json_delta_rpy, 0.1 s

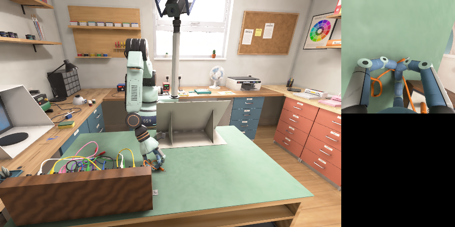R 561 46 833, 33 45 -83, 94 -16 29, 1, tips 0 -12 131, 2 1 130, -10 7 131. Base. Camera 1140 12 1339, -92 13 -38, 13 99 1

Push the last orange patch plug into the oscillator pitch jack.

{"arm": {"position": {"x": 0.9, "y": -5.0, "z": 16.7}, "rotation": {"roll": -0.1, "pitch": -1.1, "yaw": -0.5}, "grip": 0.00, "middle": {"middle_x": -0.4, "middle_y": -0.4, "middle_z": 1.1}}}
